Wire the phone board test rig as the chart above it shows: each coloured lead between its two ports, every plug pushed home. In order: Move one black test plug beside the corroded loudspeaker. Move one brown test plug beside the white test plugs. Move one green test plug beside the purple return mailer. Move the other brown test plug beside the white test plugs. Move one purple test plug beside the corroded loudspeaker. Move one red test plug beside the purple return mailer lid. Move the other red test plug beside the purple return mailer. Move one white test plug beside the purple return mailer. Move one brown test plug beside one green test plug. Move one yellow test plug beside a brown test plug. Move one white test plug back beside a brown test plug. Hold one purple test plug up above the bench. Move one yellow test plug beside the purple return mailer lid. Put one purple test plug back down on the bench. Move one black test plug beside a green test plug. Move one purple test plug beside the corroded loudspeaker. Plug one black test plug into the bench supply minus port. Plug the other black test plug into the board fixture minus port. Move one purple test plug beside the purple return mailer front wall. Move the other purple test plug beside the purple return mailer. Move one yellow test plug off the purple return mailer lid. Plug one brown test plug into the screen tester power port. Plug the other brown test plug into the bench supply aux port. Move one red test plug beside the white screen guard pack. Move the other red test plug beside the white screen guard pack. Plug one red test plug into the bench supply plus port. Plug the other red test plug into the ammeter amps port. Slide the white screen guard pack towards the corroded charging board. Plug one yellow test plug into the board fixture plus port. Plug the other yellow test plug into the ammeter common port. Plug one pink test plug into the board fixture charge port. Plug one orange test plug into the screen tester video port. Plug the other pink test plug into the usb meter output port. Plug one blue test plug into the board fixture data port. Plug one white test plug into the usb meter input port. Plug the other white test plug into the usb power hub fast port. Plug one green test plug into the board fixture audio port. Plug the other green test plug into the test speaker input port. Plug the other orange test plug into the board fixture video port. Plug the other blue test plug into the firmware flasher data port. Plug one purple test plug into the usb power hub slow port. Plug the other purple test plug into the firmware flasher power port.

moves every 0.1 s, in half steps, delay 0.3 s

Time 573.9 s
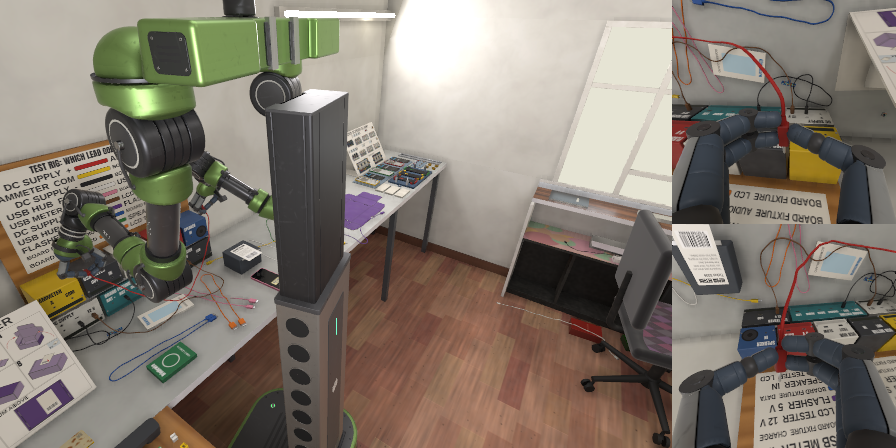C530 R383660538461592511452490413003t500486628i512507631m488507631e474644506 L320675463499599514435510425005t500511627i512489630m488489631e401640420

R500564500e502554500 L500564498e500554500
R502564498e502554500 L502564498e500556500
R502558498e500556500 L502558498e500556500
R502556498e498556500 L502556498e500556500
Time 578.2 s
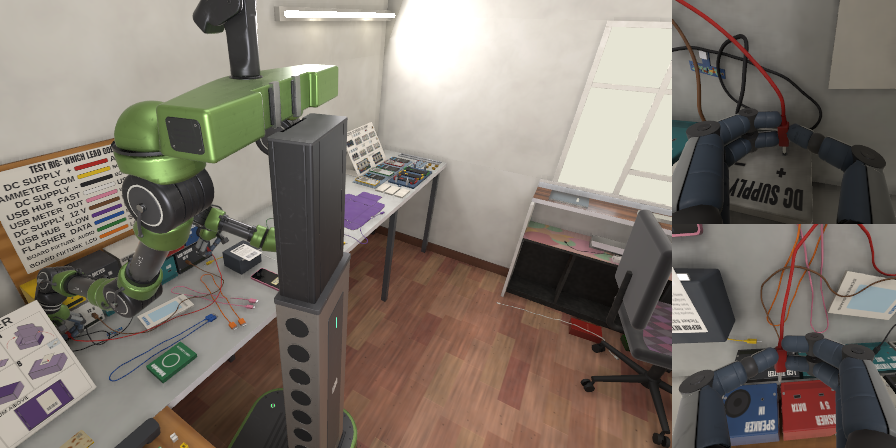C530 R382704535473596510452495412003t500486628i512507631m488507631e472672506 L290733456504598520435517426005t500511627i512489630m488489631e377656424

hold
hold
hold
hold
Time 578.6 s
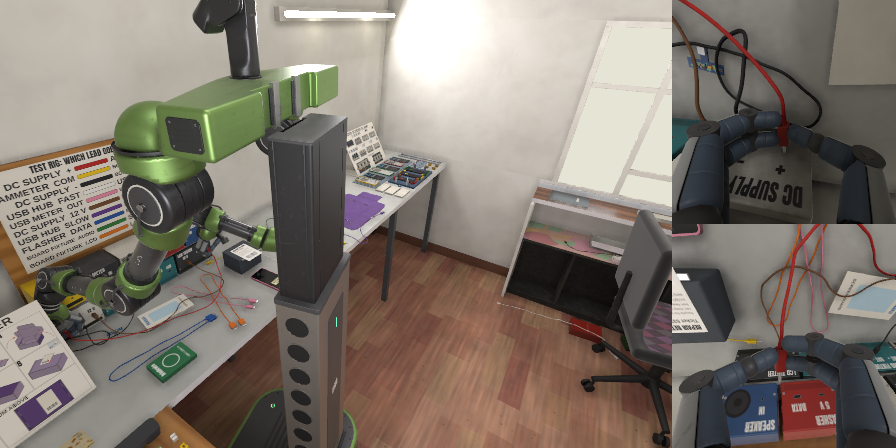C530 R382704535473596510452495412003t500486628i512507631m488507631e473672506 L289733457504598520435517426005t500511627i512489630m488489631e376656425

L502496500t500493497i500507497m500508496
Lt500492496i500508496m500509495
L498494502
L493496505t500491495m500510494
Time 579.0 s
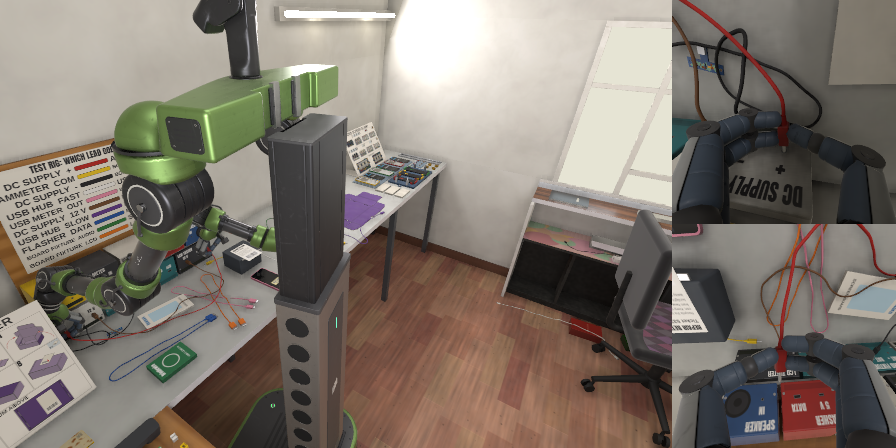C530 R382704535473596510452495412003t500486628i512507631m488507631e473672506 L289733457504598520435517426005t500511627i512489630m488489631e376655425

L489494507
L487494508t500490494i500510495m500511494
L485492510t500489493i500511494m500512493
L485492510t500487492i500512493m500513492
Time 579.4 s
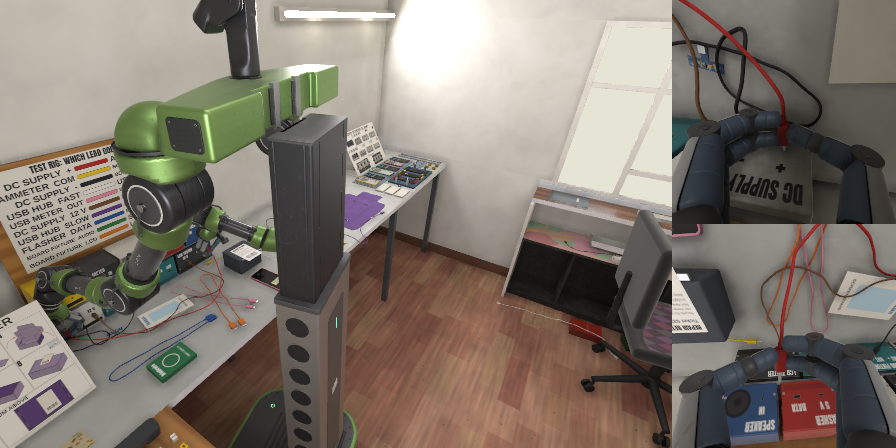C530 R382704535472596510452495412003t500486628i512507631m488507631e473672506 L289733457504598520435518426004t500511627i512489630m488490631e376655425

L485492510
L482490512
L482490512
hold
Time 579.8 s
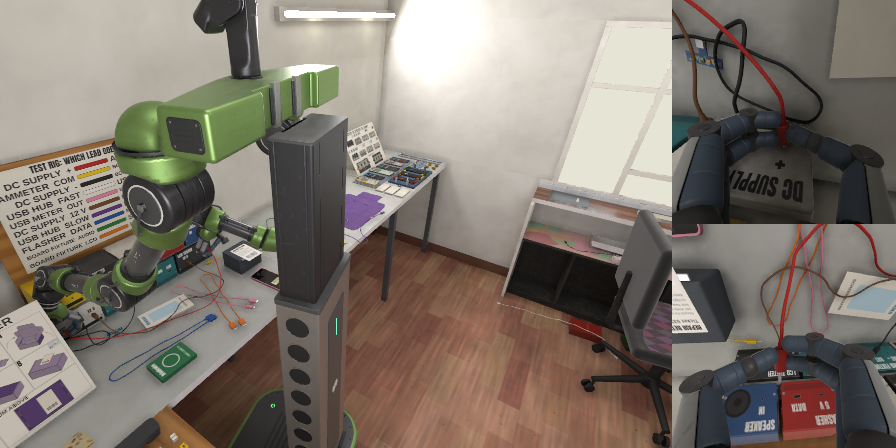C530 R382704535472596510452495412003t500486628i512507631m488507631e472672506 L288733458505598519435518426004t500510627i512489630m488489631e373653426

hold
hold
L496492503
L500494500
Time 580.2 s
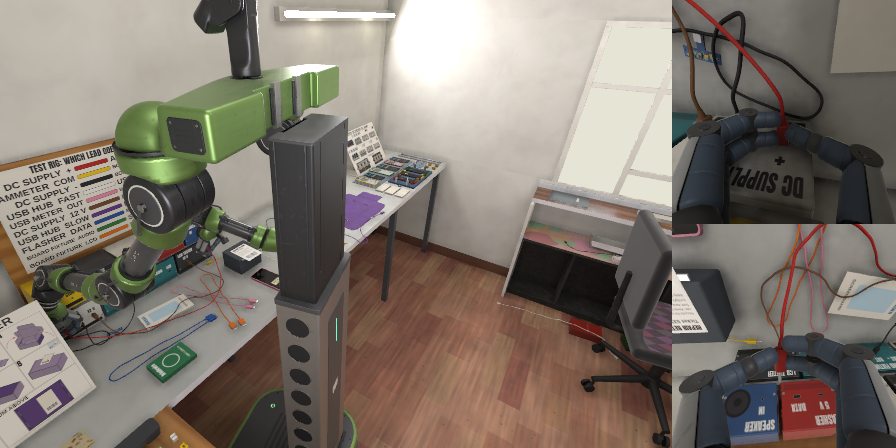C530 R382704535472596510452495412003t500486628i512507631m488507631e472672506 L287733458504598520435518426003t500510627i512489631m488489632e372652427

L502496498
hold
hold
hold
hold
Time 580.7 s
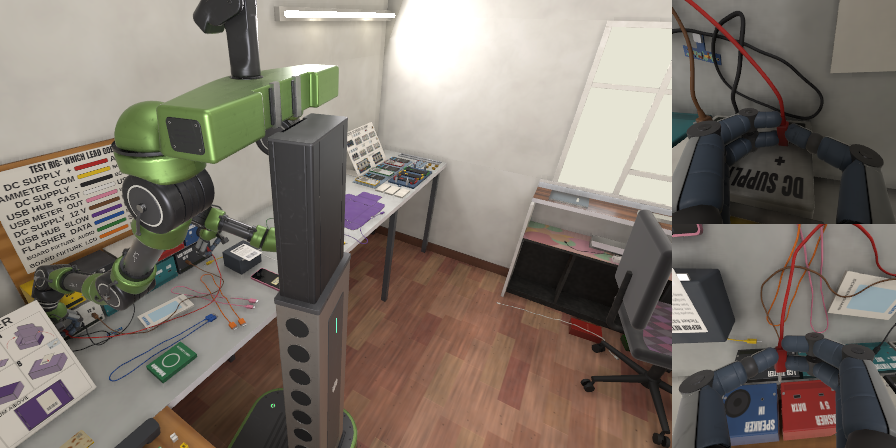C530 R382704535473596510452495412003t500486628i512507631m488507631e472672506 L287733458504598520435518426003t500510627i512489630m488489632e373653427

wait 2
Lt500490494i500511494m500512493
Lt500497498i500504497m500505496
Lt500506501i500496499m500496498
L502496498502500502500t500509503i500493500m500493499
Lt500509503i500493500m500493499
L506498497502500502500
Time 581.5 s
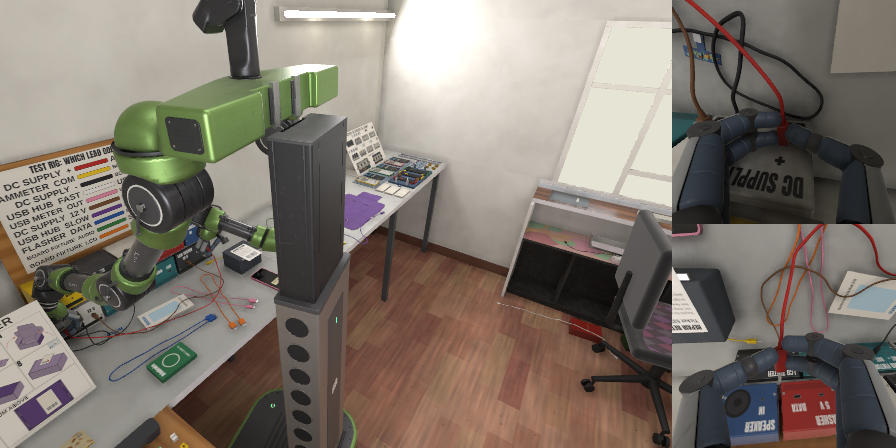C530 R382704535473596510452495412003t500486628i512507631m488507631e473672506 L287733458504598520435518426004t500510627i512489631m488489632e373653426

L511494495t500502500i500498500m500498500
R498500498 L517486494500498502500
R490506487501498496500 L526474501498498500500
R476514471499498494500 L534462515t500499500m500501500
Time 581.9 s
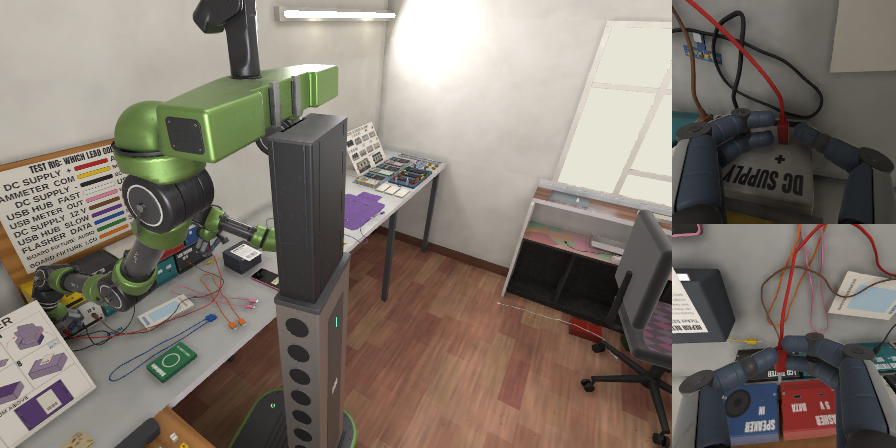C530 R382704535473596510452495412003t500486628i512507631m488507631e473672506 L287733458503598521435517426020t500519630i512482630m488482630e374654426

R456526450497494490500 L549452528498500498500
R438536434494492487500 L561442540
R422546415492486487500 L577434546499502494500
R414552402490484487500 L585424547499504494500
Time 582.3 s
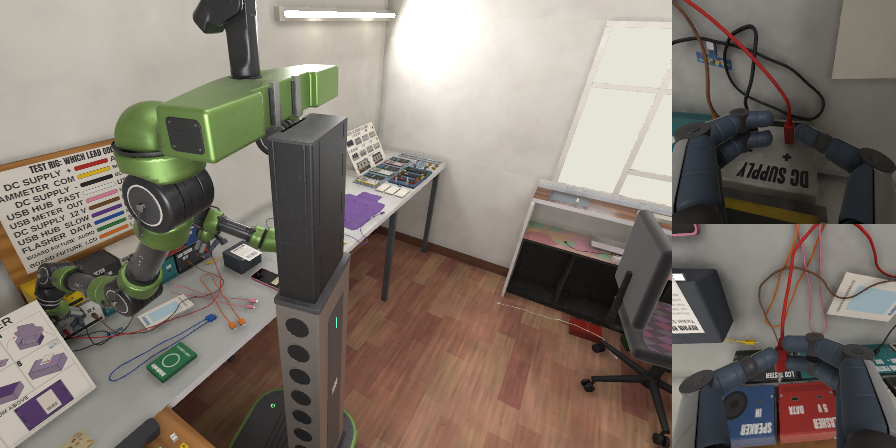C530 R381705534474596510453496412003t500486628i512507631m488507631e471672507 L290730458502598520435517426020t500519629i512482630m488482630e378657425

R409554393490484487500 L582402537
R407556391490484487500 L572380521496502499500
R409558393492484487500 L557358499496498503500
R416564398492486487500 L547348480495496507500
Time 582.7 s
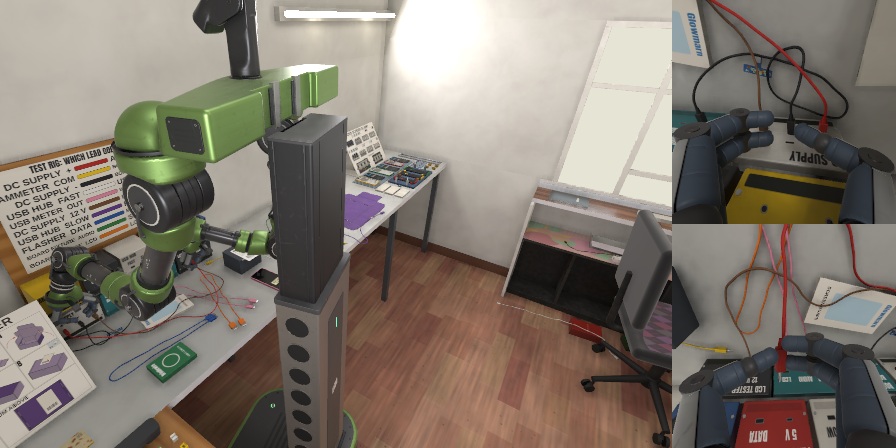C530 R369712522481598505458496409003t500486628i512507631m488507631e458672507 L301719465504598519435517426019t500519629i512482630m488483630e386661425

R436574415494488487500 L546350456495492509500
R456582434496492487500 L548364438495492511500
R473578456 L555396416491488511500
R481570475499498494500 L561436399487486508500
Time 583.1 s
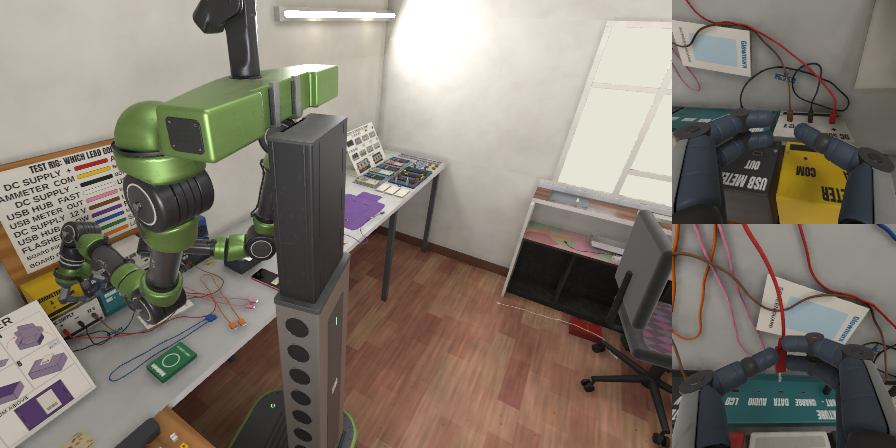C530 R354722504489599499466495406003t500486628i512507631m488507631e440670503 L311699467502598517435514426019t500519629i512482630m488483630e392663425

R488556486 L566484392484482502500
R493546495 L566526392482482498500
R498530498 L567566406481482490500
R500514500500502500500 L564590426484484486500
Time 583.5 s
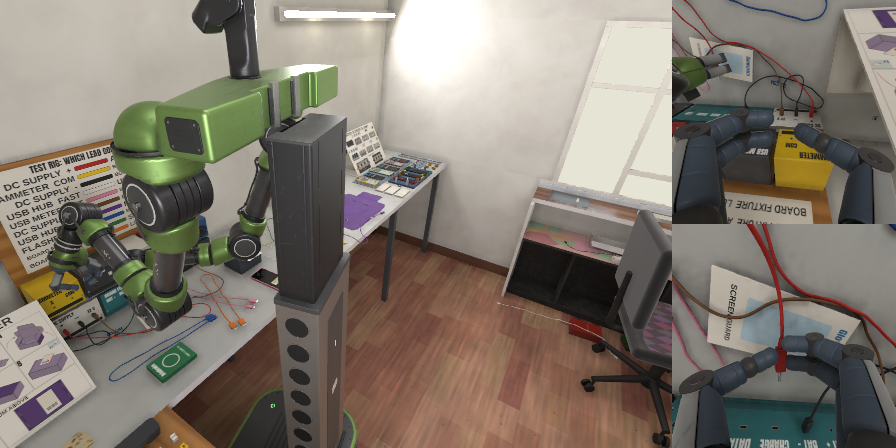C530 R348734496495600497468496405003t500486628i512507631m488507631e429666500 L317681457495599514438508422019t500519629i512482630m488483630e397666421

L549590450487488488500
L530576472491492493500
L514548488
hold
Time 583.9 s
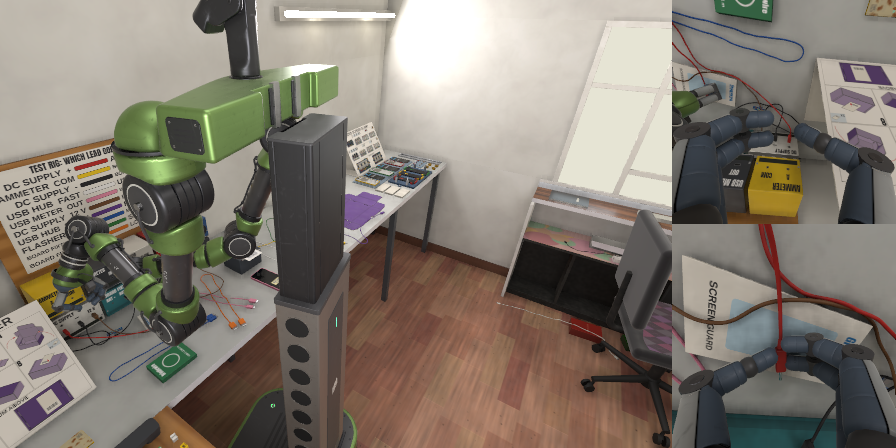C530 R347740494496600497468496405003t500486628i512506629m488507631e426665499 L329688439497600504447502415019t500519629i512482630m488483630e408670413

hold
R504506501
hold
hold
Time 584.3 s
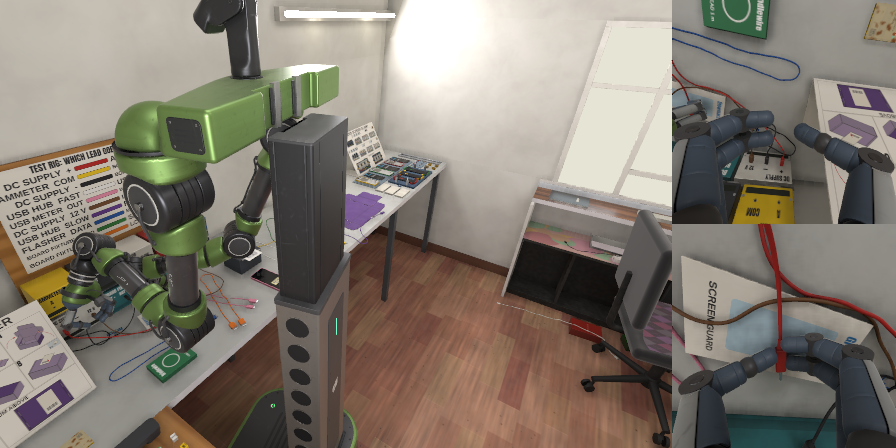C530 R347741495496600497468496405003t500486628i512506629m488507631e425664499 L333698436500600500450500414019t500519629i512482630m488483630e413671411

hold
hold
L500498500
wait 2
Rt500506497i500497498m500494496 L500498502t500501500m500499500
Rt500502499i500503500m500501498
Rt500497501i500510501m500509499
Rt500495502i500512502m500511500
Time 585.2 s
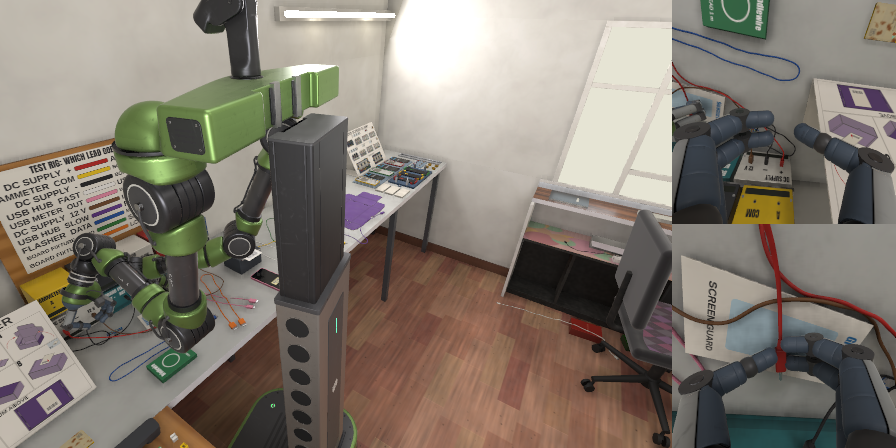C530 R347741495496600497468496405003t500486628i512506629m488507631e425664499 L333698435500600500450500414019t500519629i512482630m488483630e413671411

Rt500494502i500512502m500511500
Rt500494503i500506501m500506501
Rt500494503m500502500
R504502502t500493503
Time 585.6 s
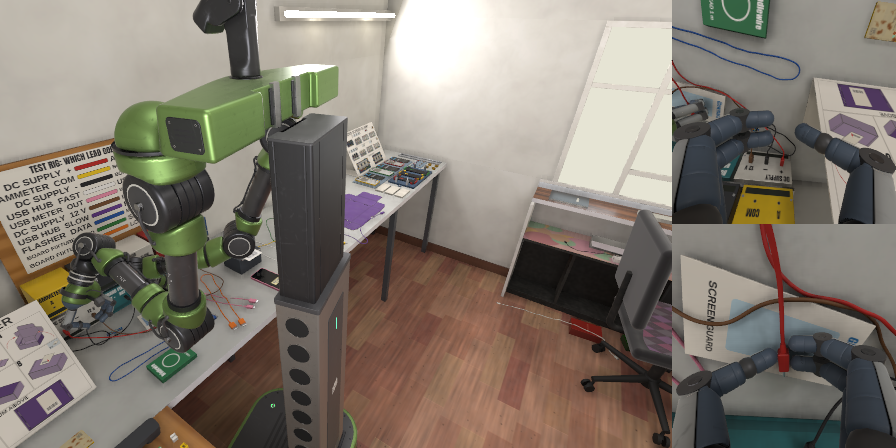C530 R347741494496600497468496405013t500484627i512515630m488515630e425664499 L333698436500600500450500414021t500519629i512482630m488482630e412671411

Rt500493504
R504500502t500493504
R506490503
R506474503
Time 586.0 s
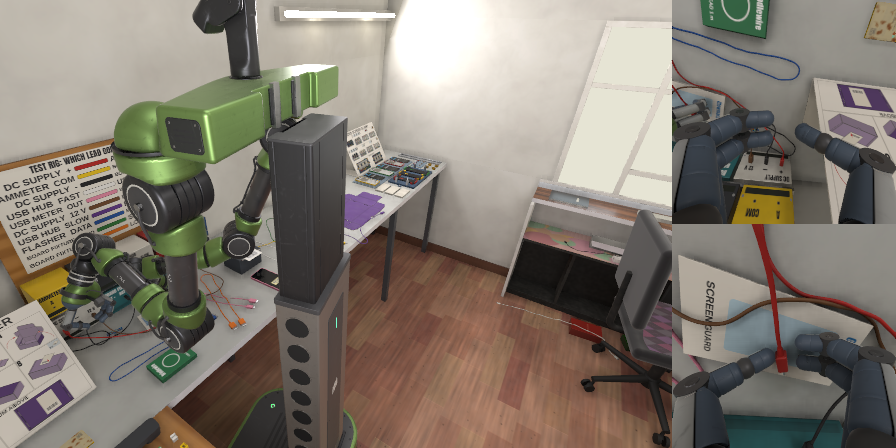C530 R347741494496600497468496405019t500482628i512519631m488519630e425664499 L333698436500600500450500414021t500519629i512482630m488482630e412671411

R515450506499500504500t500495503 L503504508
R531424512499502510500t500501500 L507510525500498500500
R562414522500504518500t500504498 L512524550502496500500
R600416535500508528500 L514538578502492500500
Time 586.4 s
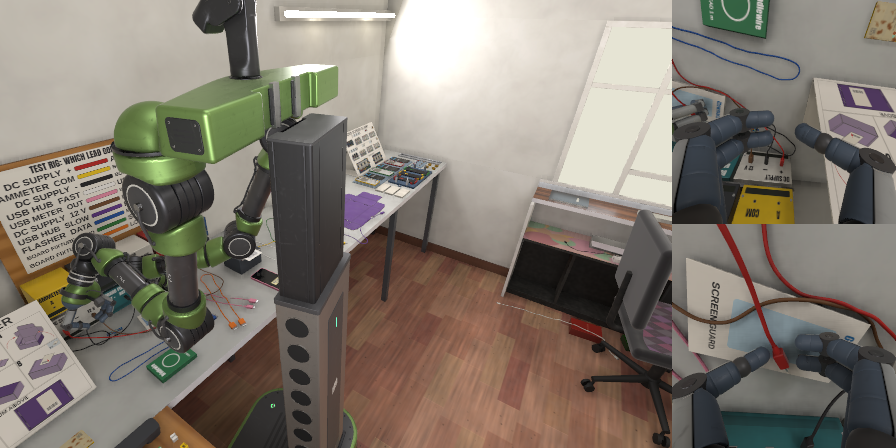C530 R347739494496600497468496405025t500477631i512519631m488519630e426665499 L333698436500600500450500414021t500519629i512482630m488482630e412671411

R633424545499510536500 L519552605504490501500
R651432552501514542500 L520562624504488501500
R653438552500514544500 L523566634504488501500
R647442549501514542500 L523568638504486502500
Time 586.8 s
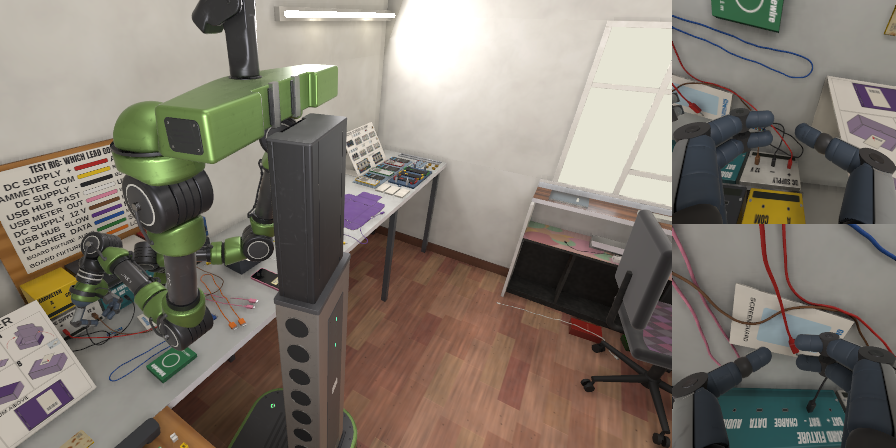C530 R357726498485599497466492406022t500479630i512519631m488519630e439669502 L334702444500600500452500412021t500519629i512482630m488482630e412671412

R626450540501512536500 L523570638504486501500
R599460533500510528500 L520570640504486501500
R566474521502508518500 L519568634504488501500
R537486511 L518564625504488501500
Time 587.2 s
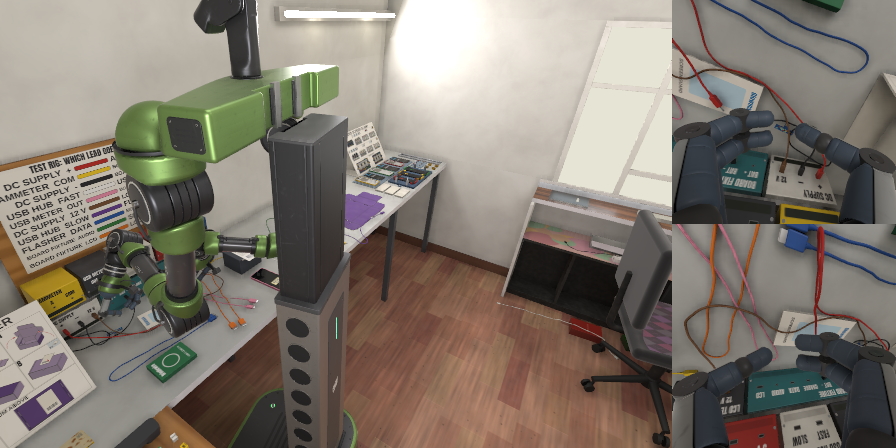C530 R380716506462592499462484409022t500480630i512519631m488519630e474672510 L337713466499600502458501409021t500519629i512482630m488482630e407669420

L517554605504490501500
L514540580504492501500
L511526552
L507512527504498501500
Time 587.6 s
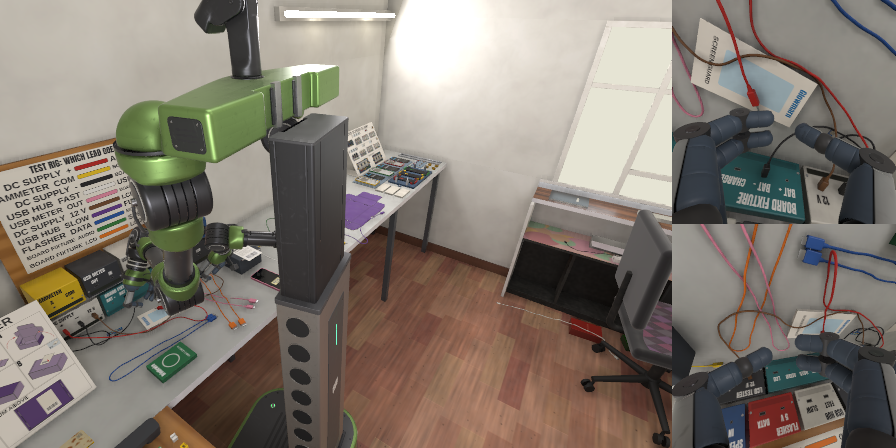C530 R390712510453588502460480411022t500480630i512519631m488519630e492667516 L340725488499600503465502406021t500519629i512482630m488482630e401664433

hold
L502500500
hold
hold
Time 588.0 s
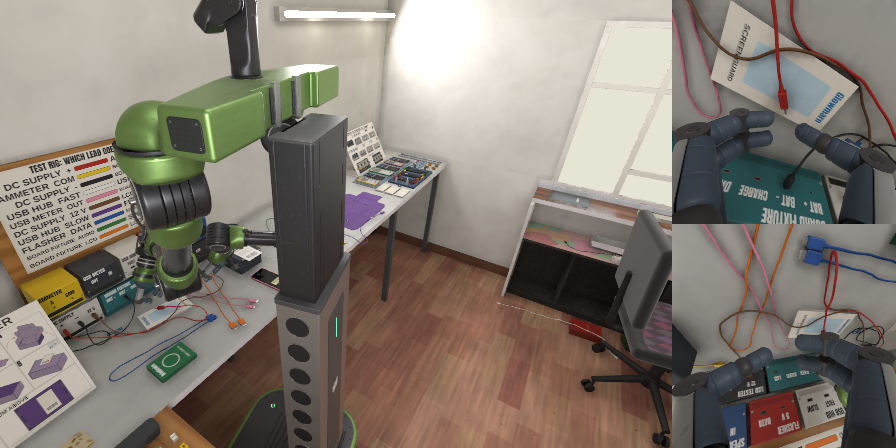C530 R390712510453588502460480411022t500480630i512519631m488519630e493667516 L342729496499600504468503405021t500519629i512482630m488482630e398660441

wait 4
L501498496
hold
hold
hold
L506506497500492500500
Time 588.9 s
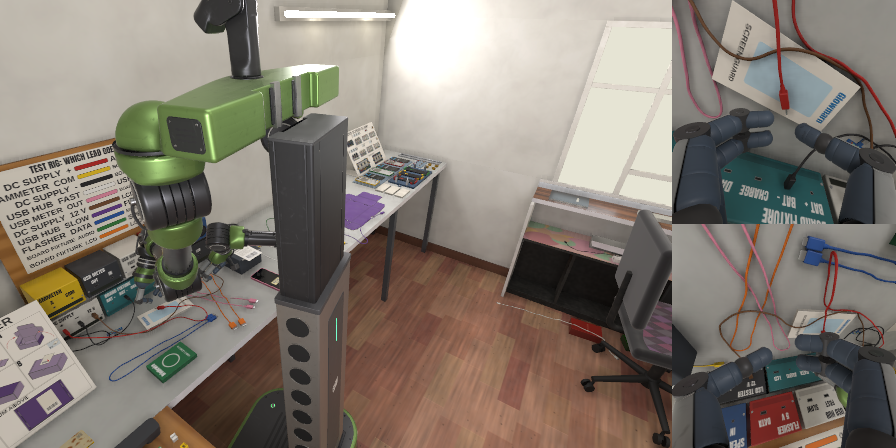C530 R390712510453588502460480411022t500480630i512519631m488519630e493667516 L342729497499600505468504405021t500519629i512482630m488482630e398660441

L513514496500484500500
L521524497500470500500
L525532495500462500500
L525538495500462500500
L521542497500470500500
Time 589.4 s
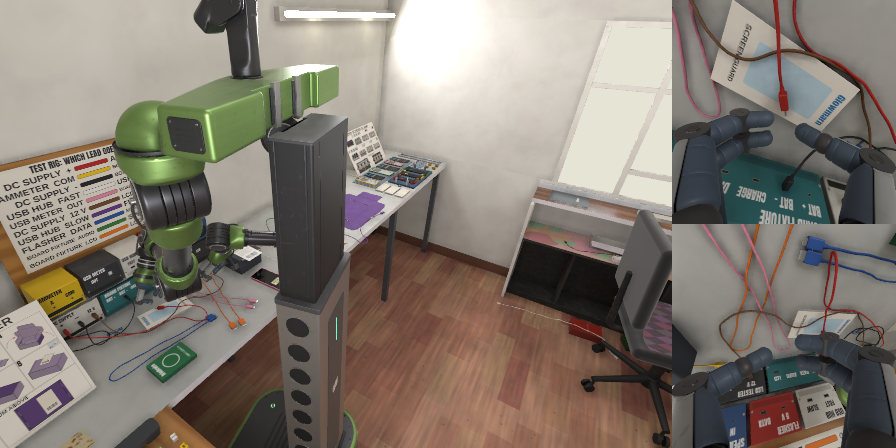C530 R390712510453588502460480411022t500480630i512519631m488519630e493667516 L342730496499600505471504404021t500519629i512482630m488482630e398660441

L512540498500480500500
L506536497
L502530498
L502526498
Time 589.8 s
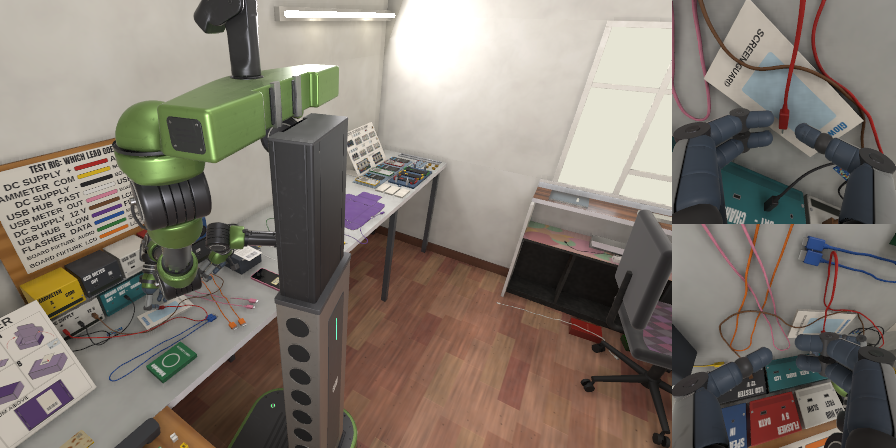C530 R390712510453588502460480411022t500480630i512519631m488519630e493667516 L346736496498600504490504401021t500519629i512482630m488482630e398659442

L502516498
L502514498
hold
Lt500502503
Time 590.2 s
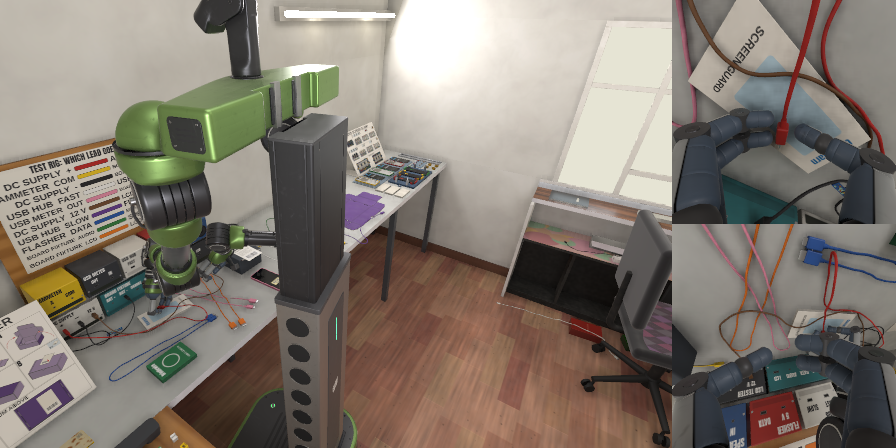C530 R390712510453588502460480411022t500480630i512519631m488519630e493667516 L346741496497600504495503400020t500519628i512482630m488482630e396658444

Lt500502504i500499501
Lt500503504
R500498500 Lt500503505
Lt500498503i500505500m500505500
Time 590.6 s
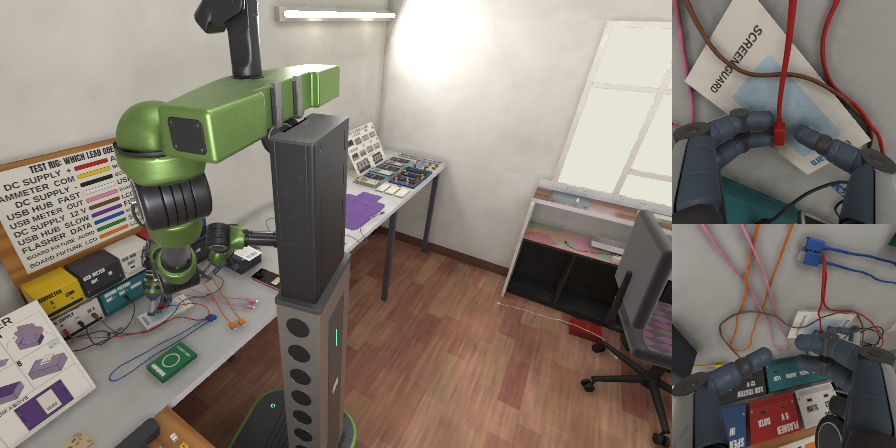C530 R391712510453588502460480411022t500480630i512519631m488519630e492667516 L346741495497600503495503400019t500518627i512482630m488482630e396657445

Lt500498502
Lt500497502i500505500
Lt500497502i500505500m500505500
Li500505500m500505500
